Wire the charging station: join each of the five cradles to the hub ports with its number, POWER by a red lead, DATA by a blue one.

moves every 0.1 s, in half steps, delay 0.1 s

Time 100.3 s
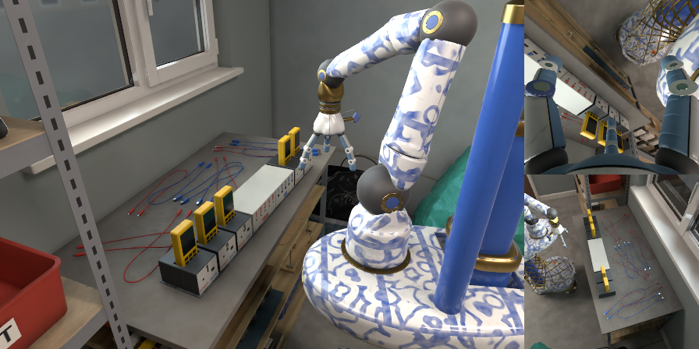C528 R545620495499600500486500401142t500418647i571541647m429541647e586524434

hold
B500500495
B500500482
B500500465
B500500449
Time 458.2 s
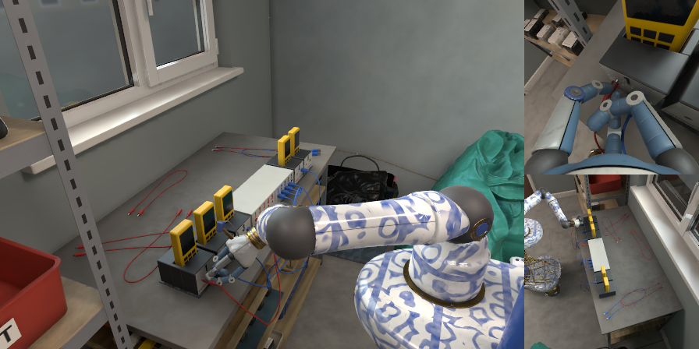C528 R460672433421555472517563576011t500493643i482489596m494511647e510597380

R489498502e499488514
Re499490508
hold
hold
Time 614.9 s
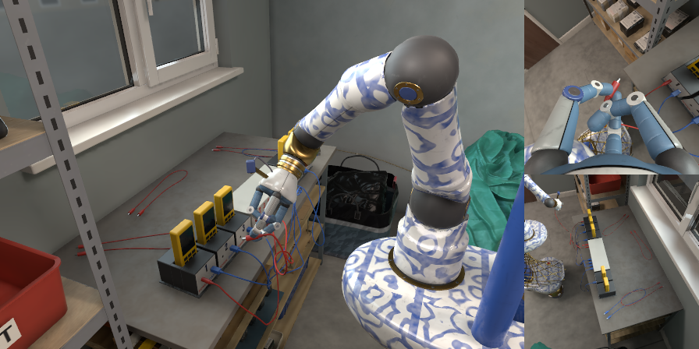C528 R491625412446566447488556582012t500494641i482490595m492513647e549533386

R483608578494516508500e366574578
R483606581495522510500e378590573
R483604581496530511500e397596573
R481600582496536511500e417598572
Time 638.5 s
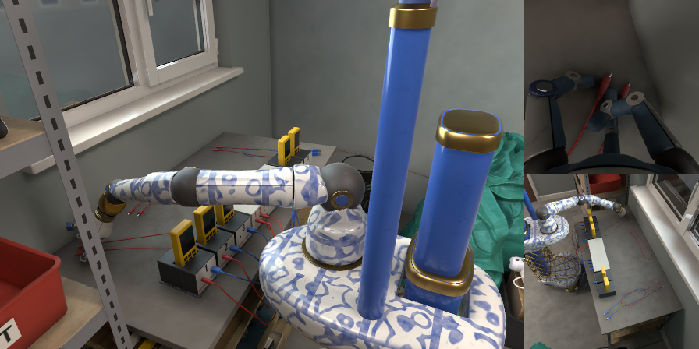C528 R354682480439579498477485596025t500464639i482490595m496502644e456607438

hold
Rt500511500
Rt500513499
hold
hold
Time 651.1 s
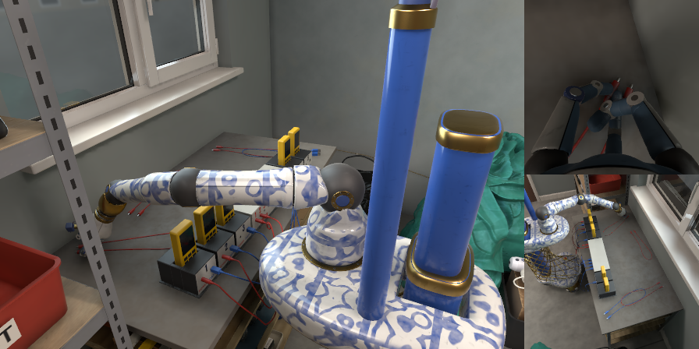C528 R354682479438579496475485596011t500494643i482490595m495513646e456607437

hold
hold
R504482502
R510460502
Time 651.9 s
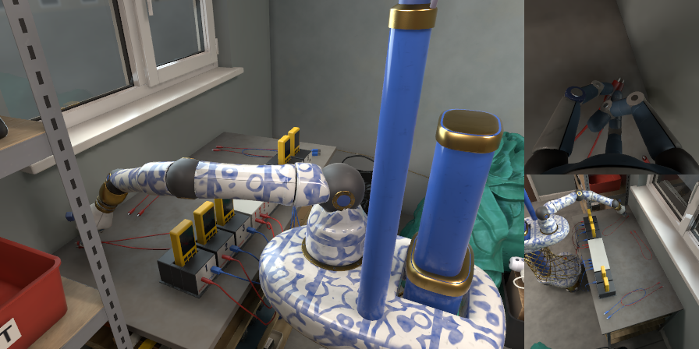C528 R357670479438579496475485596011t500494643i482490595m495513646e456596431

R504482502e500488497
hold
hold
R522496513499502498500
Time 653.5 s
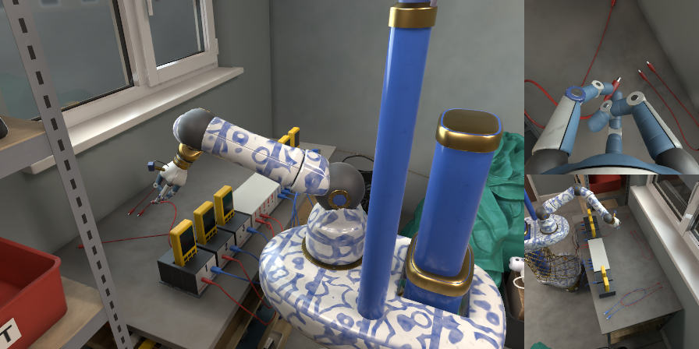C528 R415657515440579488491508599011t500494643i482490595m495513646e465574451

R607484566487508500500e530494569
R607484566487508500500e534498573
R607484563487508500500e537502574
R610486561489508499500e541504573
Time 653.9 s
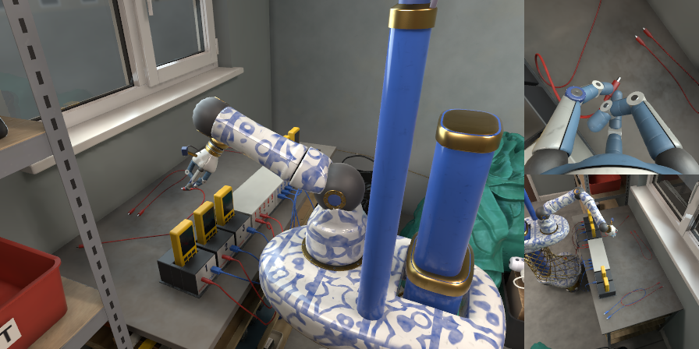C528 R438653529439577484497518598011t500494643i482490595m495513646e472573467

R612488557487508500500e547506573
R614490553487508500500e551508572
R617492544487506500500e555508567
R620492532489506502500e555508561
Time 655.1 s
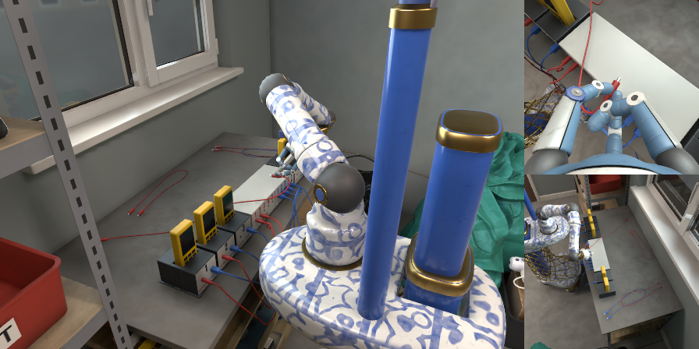C528 R515653534431569476512543590011t500494643i482490595m495513646e514567498

R537558408480514507500
R494560410478516508500
R463554421478516508500
R454544440481514506500e477526504
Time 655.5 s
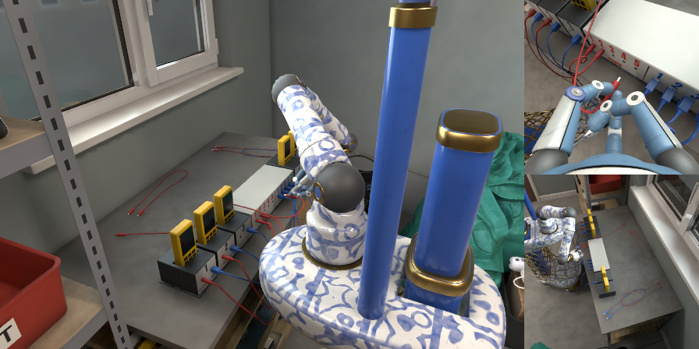C528 R519665516424560475518556581011t500494643i482490595m495513646e516572501

R459530461487510503500e476520500
R466518485494504502500
R473510505
R478504511
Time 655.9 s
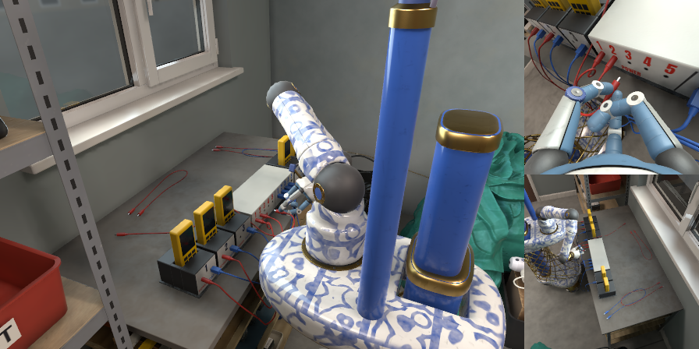C528 R511671509421556476521563575011t500494643i482490595m495513646e513575501

R484502509
R493500504
hold
hold
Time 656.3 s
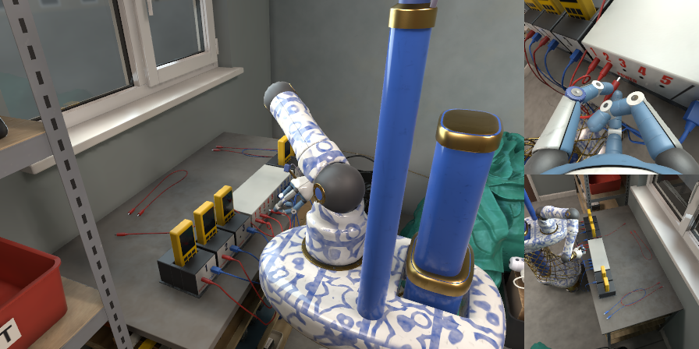C528 R508672510421556475521563575011t500494643i482490595m495513646e512575501

R493504501501502502500
R487508503500504503500
R485506505
R488502505501502502500
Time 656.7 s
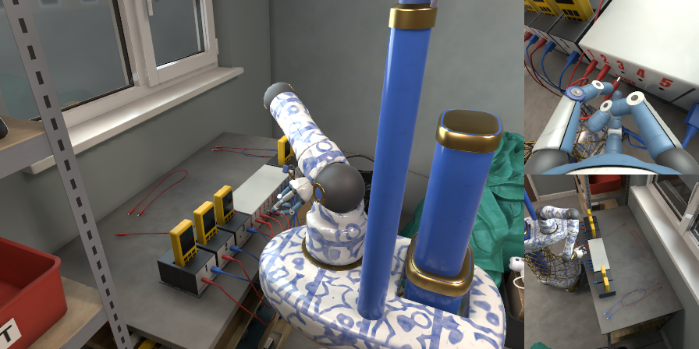C528 R506673511420555477521563575011t500494643i482490595m495513646e511575501

R493500504
R494498502
hold
hold
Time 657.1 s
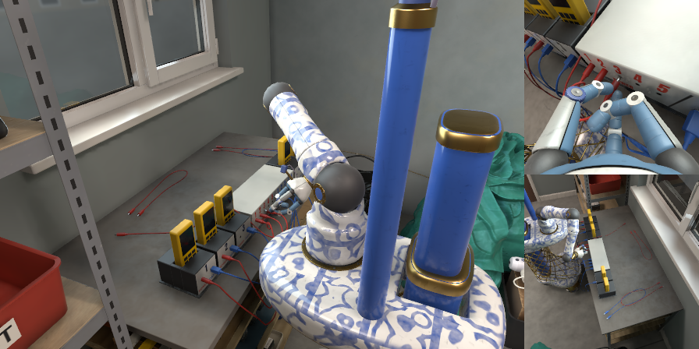C528 R504673512419555478521563575011t500494643i482490595m495513646e511575501

hold
R503500500
R503500500500498500500
R498498501
R494498502
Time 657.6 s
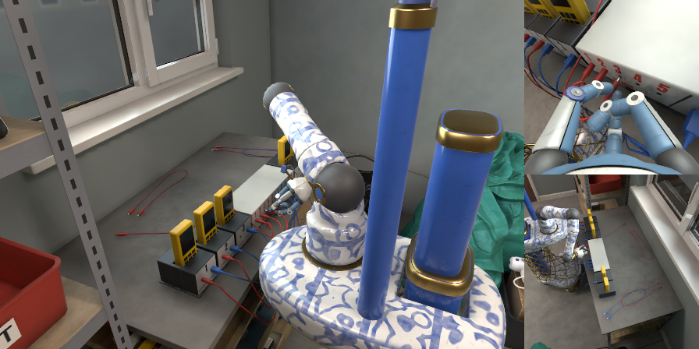C528 R505672512419555477521563575011t500494643i482490595m495513646e511575501

R494500502
R497500503
hold
hold
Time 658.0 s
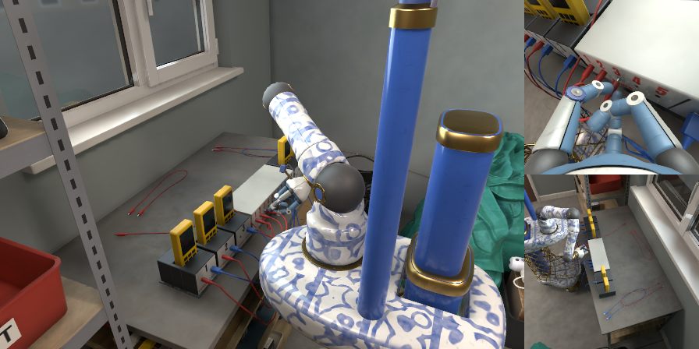C528 R504672512420555477521563575011t500494643i482490595m495513646e511575501

R497500503
hold
R494498502
R494500502
R495502504501498502500
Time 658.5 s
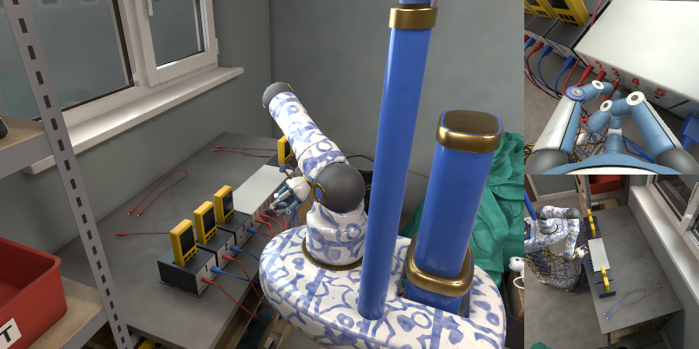C528 R503672513420555477521562575011t500494643i482490595m495513646e510575500

R495502504503496503500
hold
hold
hold
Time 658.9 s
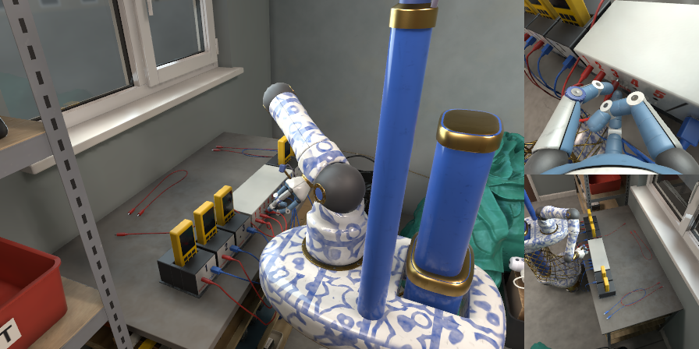C528 R503672513419554476519562576011t500494643i482490595m495512646e511576501

hold
R496500501
R494500502499504498500
R491500502496508495500
R490500503498508494500
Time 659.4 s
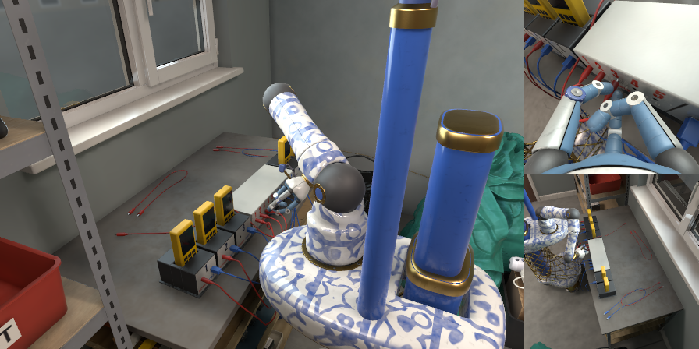C528 R503672513419555477521562575011t500494643i482490595m495512646e510575500

R490500503499504496500
Re489502496
R493502504
hold
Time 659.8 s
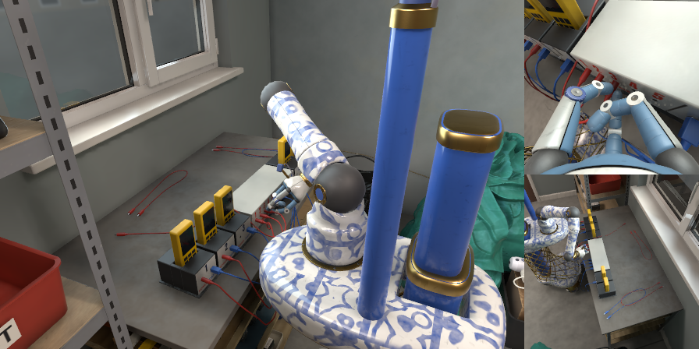C528 R502672513420556478524563574011t500494643i482490595m495512646e508574499

hold
R494500505
R495500507
R494498508
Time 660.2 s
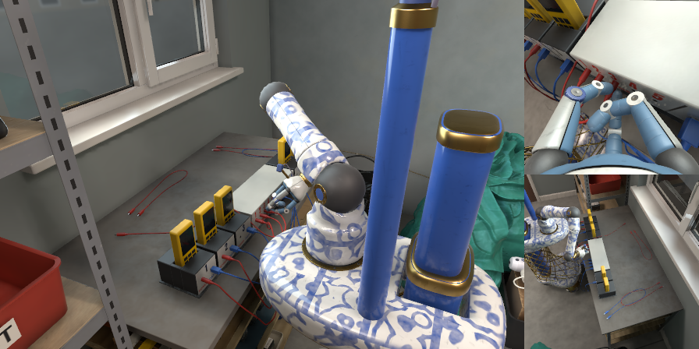C528 R502672513420556478524563574011t500494643i482490595m494512646e508575499

R492498507
hold
R495500504
R498500501
R500500500
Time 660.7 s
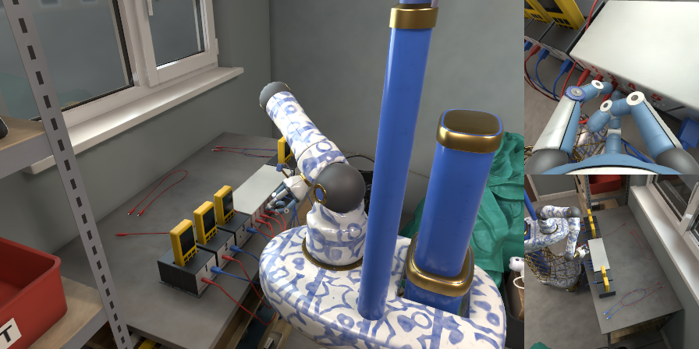C528 R502672514420556478524563574011t500493644i482490595m494512647e509574499

R502500499
R500500500500502500500
hold
hold
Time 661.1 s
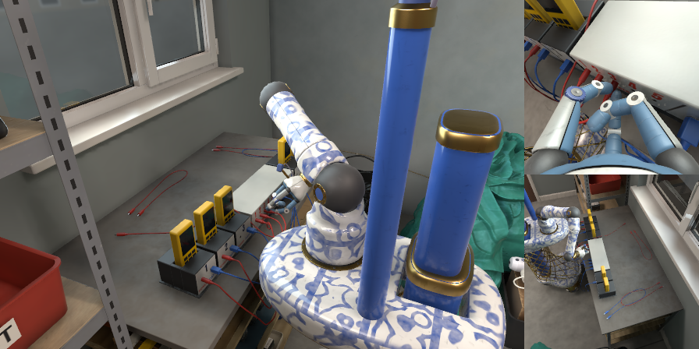C528 R502672513420556479525563574011t500493644i482490595m494512646e509574500

Rt500489498m492505500
Rt500488499m491503499
Rt500487501m488499499
Rt500487500m489498500
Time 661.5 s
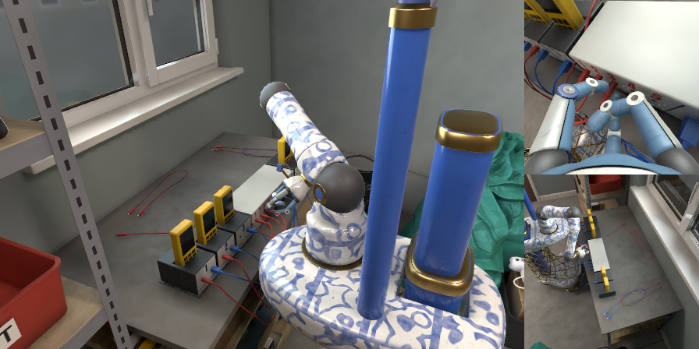C528 R502672514420556479525563574022t500483643i482490595m487513645e509574500

Rt500487499m497497501
Rt500486500m502497502
Rt500485500m504498501
Rm506498500
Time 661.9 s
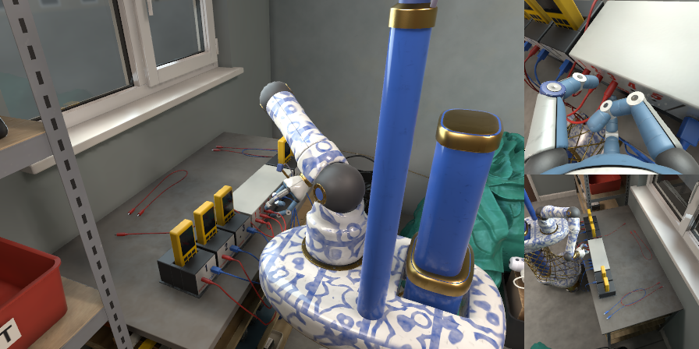C528 R502672514420556479525563574034t500466643i482490595m483511648e509574500

Rm508498498
Rt500499500m510497497
Rm510496496
R500498500m508495496
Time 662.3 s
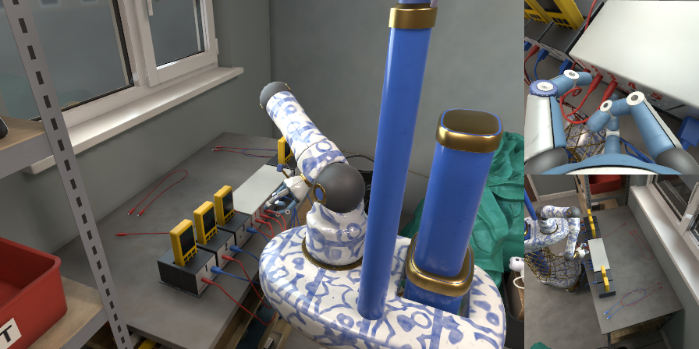C528 R502672514420556479525563574035t500460642i482490595m489511647e509574500

R503496500m504494496
R511490501m499493497
R523482502m495493498
R537474503m489493500
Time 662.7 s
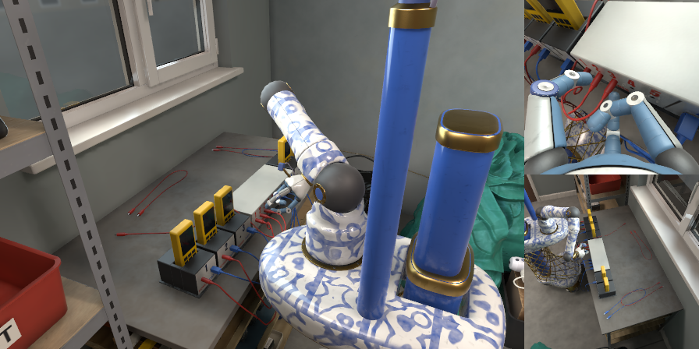C528 R505670514420556479525563574033t500461643i482490595m490508644e510573500

R549466505m489497502
R562456510t500501500m497503503
R570448514t500501499m502505502
R574444516m504504501e561466500
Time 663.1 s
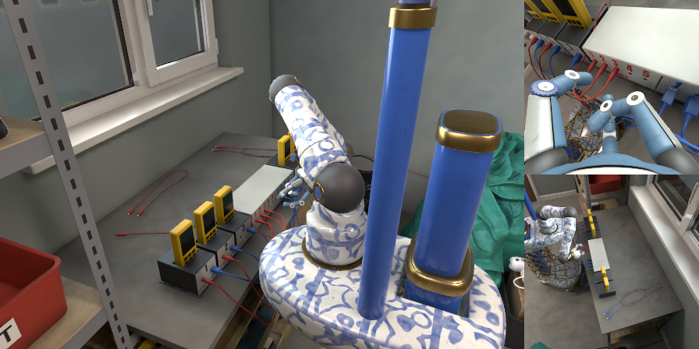C528 R517661516420557479525563574036t500461642i482490595m482507647e518569500

R571446515t500501499e561466498
R559456513e553474497
R543468510e544480496
R524484506e527488498
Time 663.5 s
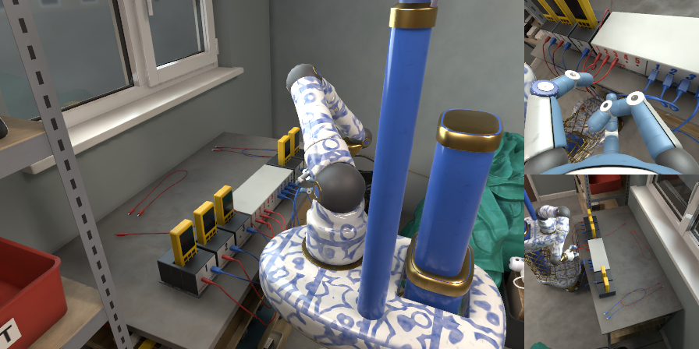C528 R531652518420556479525563574035t500462641i482490595m485509647e530562499

R507494502
hold
hold
R473498502504498499500
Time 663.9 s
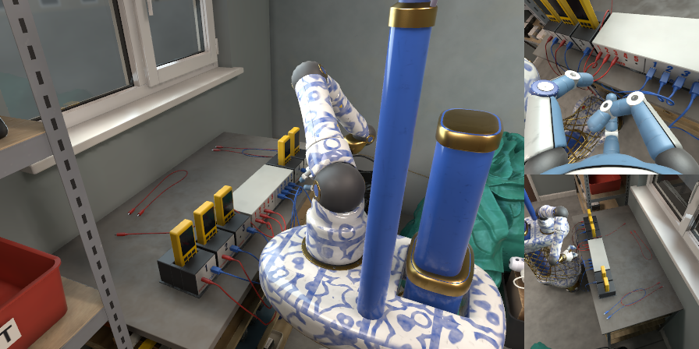C528 R532651519420556479525563574035t500462641i482490595m485509647e531561499

R440496504507496496500
R409496504509492492500
R392494506512492492500
R377492508515492493500e427468452
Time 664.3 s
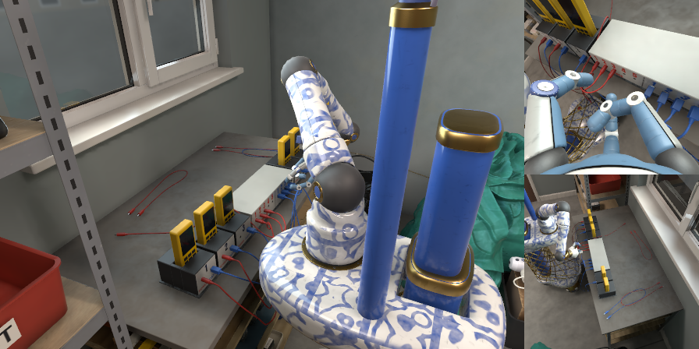C528 R514650520424561479524556579035t500462641i482490595m485509647e520555493

R370492506516490491500
R368496506516490491500
R370498506515492493500
R370498506516492494500
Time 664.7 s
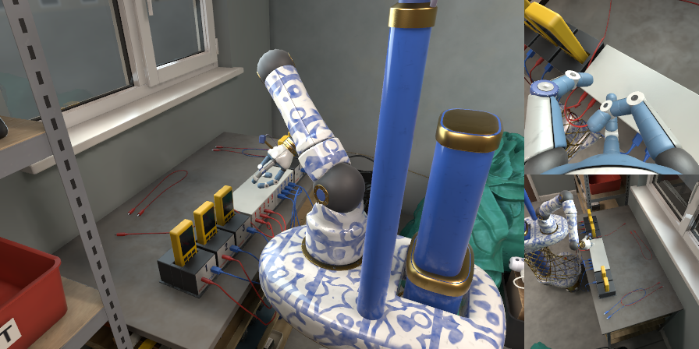C528 R485650522429568481521546587035t500462641i482490595m485509647e505550482

R368500503519492494500e444494450
R368504497519492494500e443500452
R370510493519492494500e447504456
R372514492520490493500e449508459
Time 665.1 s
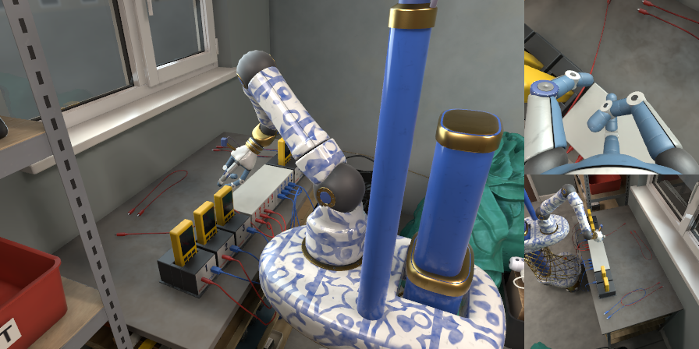C528 R457651522434574485516533593035t500462641i482490595m485509647e493549472

R372518489522490495500e449516459
R371520485521492497500
R374524482521492497500
R374526482521492497500
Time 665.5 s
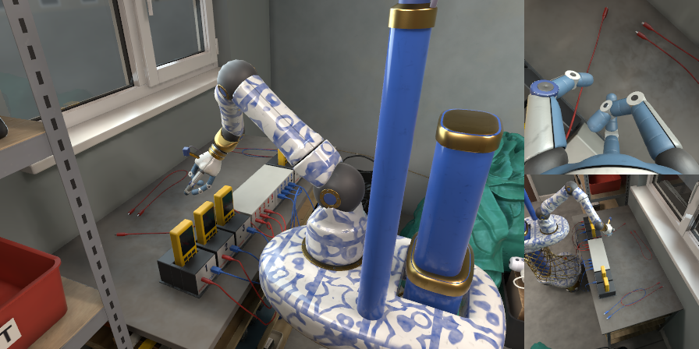C528 R429655519438578492510518598035t500462641i482490595m485509647e482554464

R374528482521492497500
R374530482523492499500e446550468
R375530483523492499500e447558469
R375532483523492499500e451566474
